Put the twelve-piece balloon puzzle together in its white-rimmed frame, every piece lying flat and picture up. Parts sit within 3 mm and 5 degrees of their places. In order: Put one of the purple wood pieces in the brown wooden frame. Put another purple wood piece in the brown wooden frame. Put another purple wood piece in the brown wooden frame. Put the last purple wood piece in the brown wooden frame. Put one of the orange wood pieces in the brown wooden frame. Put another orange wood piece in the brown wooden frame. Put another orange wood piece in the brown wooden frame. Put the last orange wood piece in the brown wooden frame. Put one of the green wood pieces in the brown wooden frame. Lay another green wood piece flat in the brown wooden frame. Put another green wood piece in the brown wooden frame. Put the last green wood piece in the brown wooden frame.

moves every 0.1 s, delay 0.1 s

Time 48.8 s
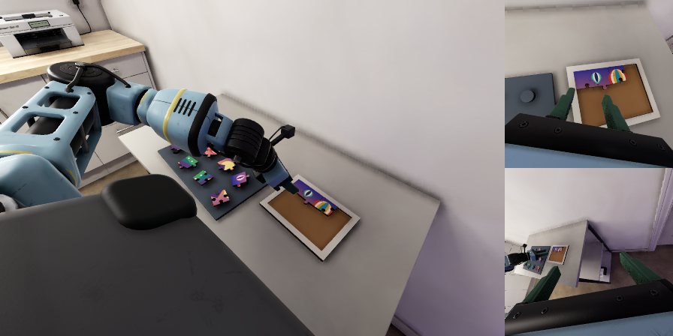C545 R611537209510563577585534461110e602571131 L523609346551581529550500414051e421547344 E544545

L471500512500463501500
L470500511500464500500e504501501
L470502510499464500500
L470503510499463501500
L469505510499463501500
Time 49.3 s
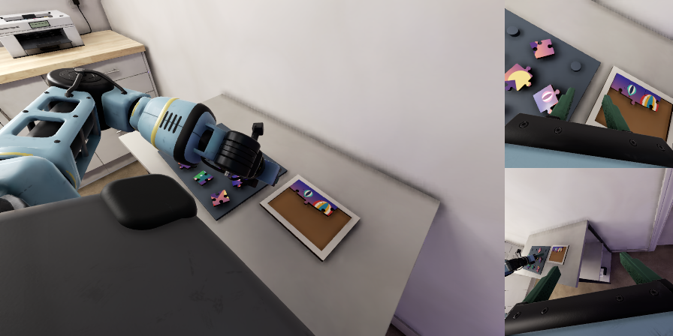C545 R611537209510563577585534461110e602571132 L509610351525581553591499459051e423549345 E544545

L470505509499464501500e512499503
L472507508499467501500e511498503
L477507507500472501500e510502502
L483510504500480501500e507506501
L490509502500488501500e504504501
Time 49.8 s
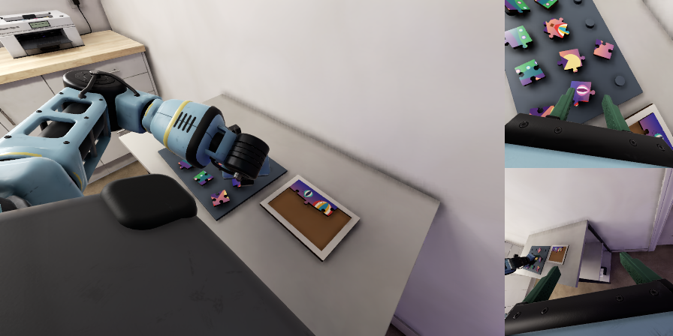C545 R611538209510563577585534461110e602572132 L494613356490581557598499518051e427550346 E544545

L495508501499494500500
L498505501
hold
L500501500
hold
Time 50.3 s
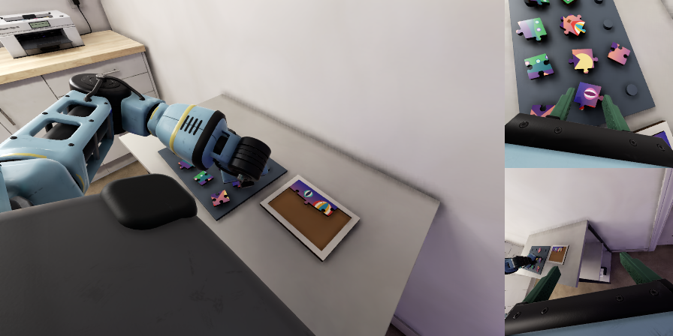C545 R612538209510563577585534461110e602572132 L492616357486582555597500525051e428551345 E544545

hold
hold
L499500500502503493500
L499500500504506486500
L498499500504507483500
L498499499503506484500
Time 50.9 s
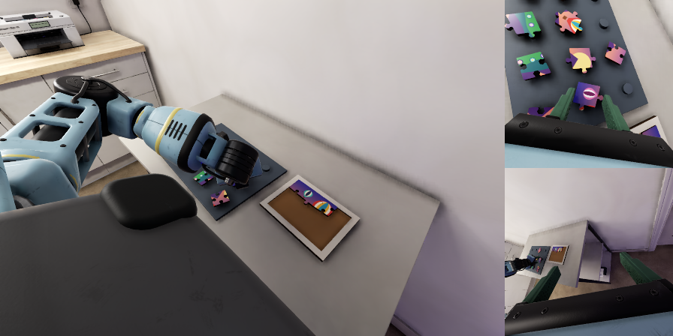C545 R612538209510563577585534461110e602572132 L492616357507580559596479517051e418551342 E544545

L499501500502504490500
L500502500501502496500
L500502500
L500502500
L500501500
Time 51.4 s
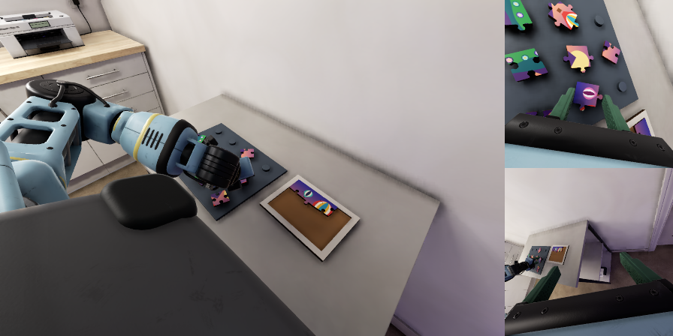C545 R612538209510563577585534461110e602572132 L492617356513579560595473514051e412551340 E544545

hold
hold
L500504500500500500497
L500507500500500500497
L500508500
L500506500
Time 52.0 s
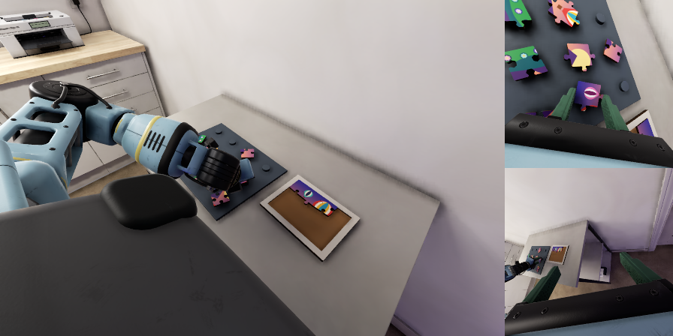C545 R612538209510563577585534461110e602572132 L492619356513579560595473514048e413552340 E544545

hold
L500501500
L500500500500499500489
hold
L500500500500500500500
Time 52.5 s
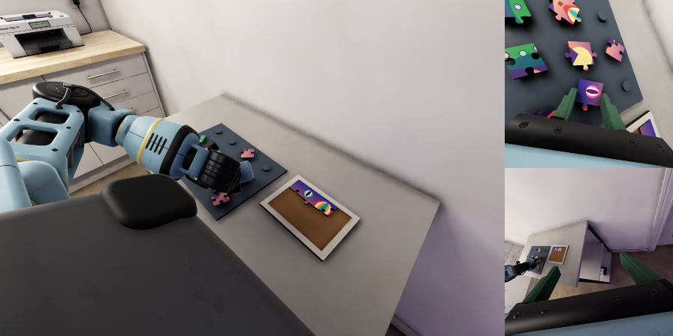C545 R612538209510563577585534461110e602572132 L492620356513579560595473515043e413553340 E544545

hold
L500500500500500500492
L500497500
L500494500
L500490500
L500488500
L500492500
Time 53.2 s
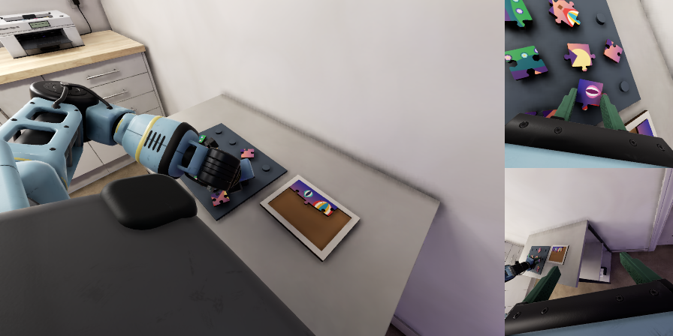C545 R612538209510563577585534461110e602572132 L492617356513579560595473515043e412552340 E544545

hold
hold
L503496499500504500500
L507492498500508501500
L515491495500515502500
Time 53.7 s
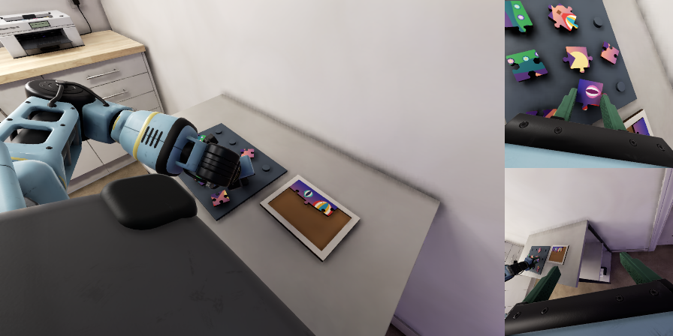C545 R612538209510563577585534461110e602572132 L493614356516579560596474509043e411551340 E544545

L523493492500523502500e500492501
L530494489500531503500e500493501
L535495488500537503500e502497500
L537497486501539504500e505498502
L538498485502540503500e509496504
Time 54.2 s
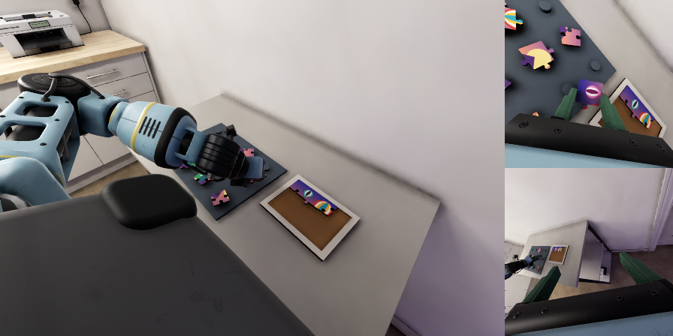C545 R611537209510563577585534461110e602572132 L508611351539580545589479460043e413548341 E544545

L538500485502540503500e513496506
L537500485503540502500e517495507
L536500484503539502500e522494508
L535501484503538502500e528494509
L533502485503536501500e530490509
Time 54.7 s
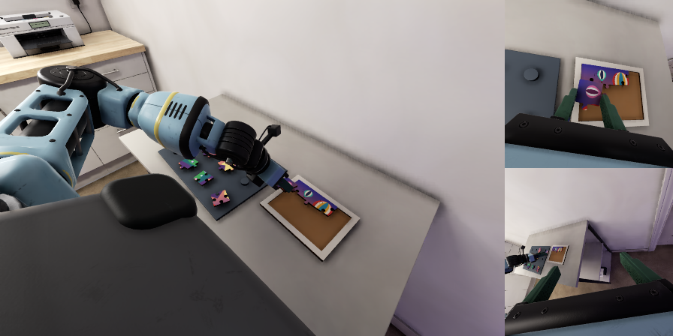C545 R612538209510563577585534461110e602572132 L528611342557581513539487409043e424546345 E544545

L530502486503535500500e532489508
L529500487504534499500
L529503486504533500500
L529503486504533499500e533518503
L530505485504536499500e537527501
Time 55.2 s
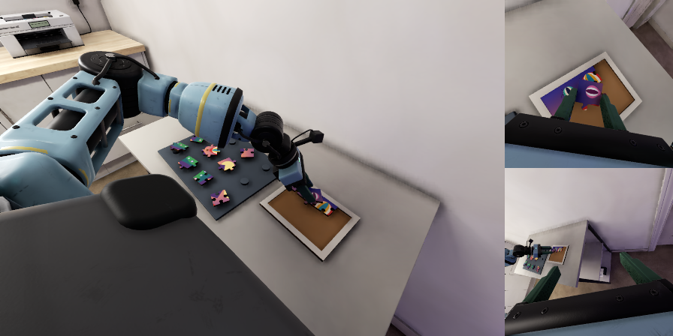C545 R611537209510563577585534461110e602571131 L544611334554582481476493403043e442545348 E544545

L530508485503537498500e544523499
L528509486503534498500
L523508489503527497500
L514509492502518498500
L507509496501510499500
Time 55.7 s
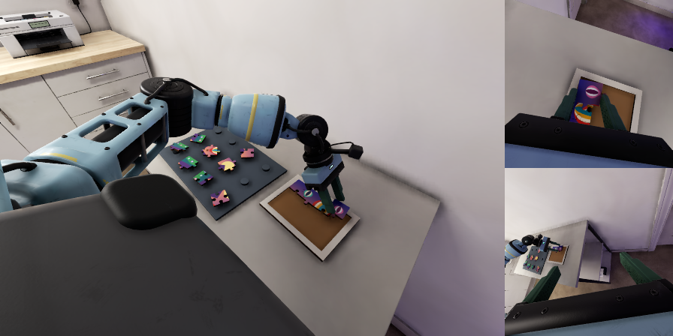C545 R611537209510563577585534461110e602571132 L559616327538582457426499433043e462555346 E544545

L503506499
L500503500
L499502501
hold
L500501500
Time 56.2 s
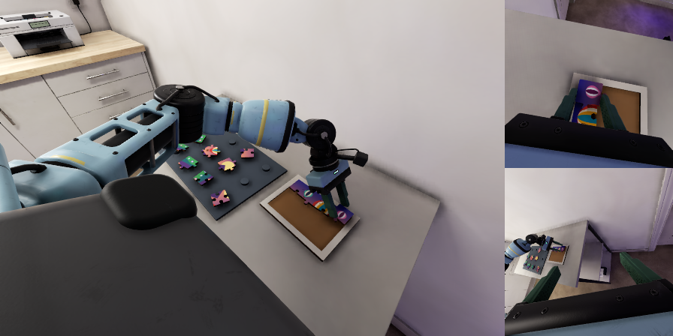C545 R611537209510563577585534461110e602572132 L560618326536582456422500437043e464556345 E544545

L500500500500501500500
hold
L500500500
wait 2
L500503500
L500505499
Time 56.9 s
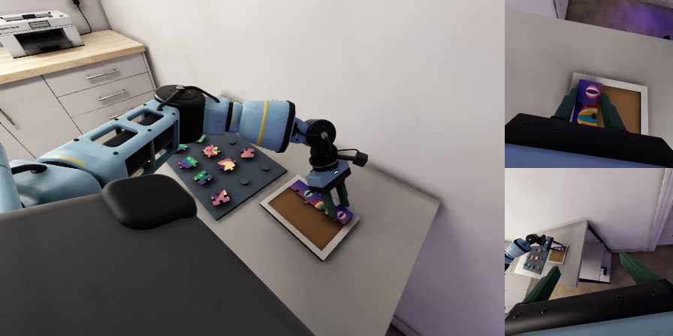C545 R611537209510563577585534461110e602572132 L560618326536582455422500438043e464557345 E544545

L500505499
L500503500
L500504500
L500505500
hold
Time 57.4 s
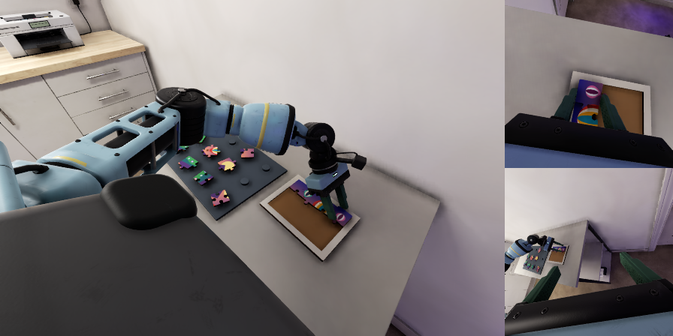C545 R611537209510563577585534461110e602572132 L560621326536582455422500438043e465558345 E544545

hold
L500500500
hold
L500500500500500500510
L500500500500500500505
hold
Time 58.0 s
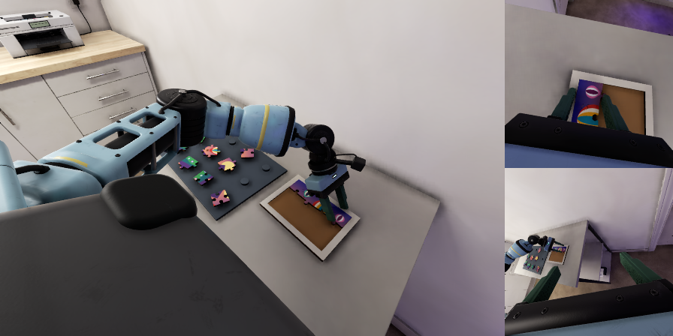C545 R611537209510563577585534461110e602572132 L560621326536582455422500438048e465558345 E544545

hold
L500499500
L500495500
L501492499500500500470
L505493495
L508497491
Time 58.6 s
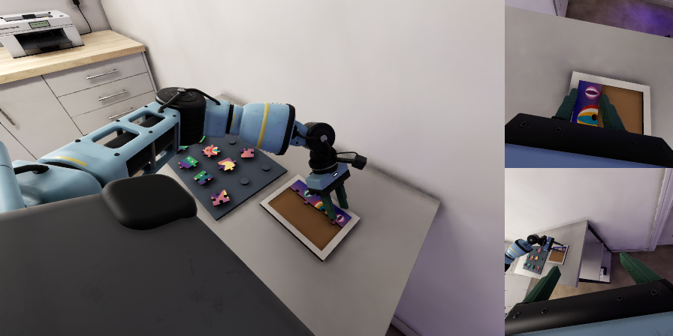C545 R611537209510563577585534461110e602572132 L561619325536582455422500438020e465557345 E544545

L506502492
L502505497
L500506500
L500506501
L500504500
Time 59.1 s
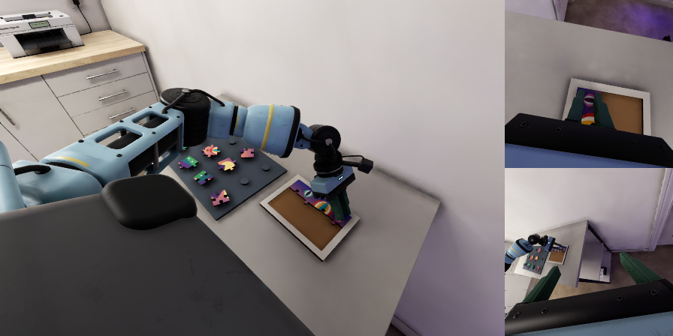C545 R611537209510563577585534461110e602572131 L562621323536582455422500438018e467558344 E544545

hold
hold
L498494502500500500536
L496487504
L498488504
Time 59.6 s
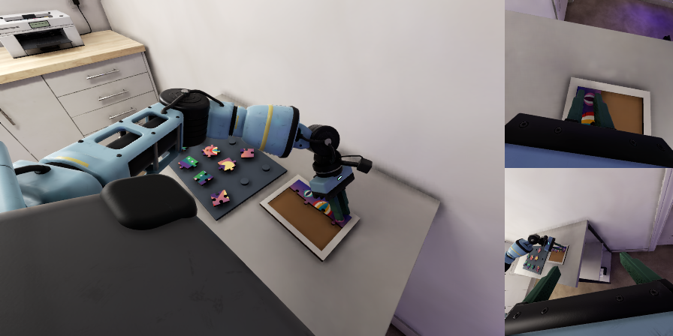C545 R611537209510563577585534461110e602572131 L561618324536582455422500438032e466557345 E544545

L499496501
hold
hold
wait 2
L497496501500498500500
L493492504500496500500
